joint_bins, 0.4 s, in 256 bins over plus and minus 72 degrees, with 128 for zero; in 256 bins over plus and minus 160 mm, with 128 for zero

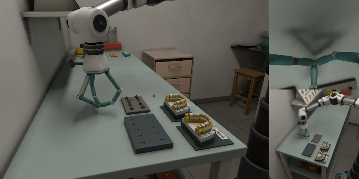R joints 89 22 -111 63 -82 70 -9, 634 -82 5, 0 0 -100, -66 -75 0, 6, tips 0 -9 167, 9 5 167, -8 5 167. Torso joints 398. Base. Camera 606 518 311, -15 -92 -36, -99 16 -1

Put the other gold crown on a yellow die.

135 132 125 145 129 129 147 0 128 128 128 128 128 128 128 128 128 128 128 128 128
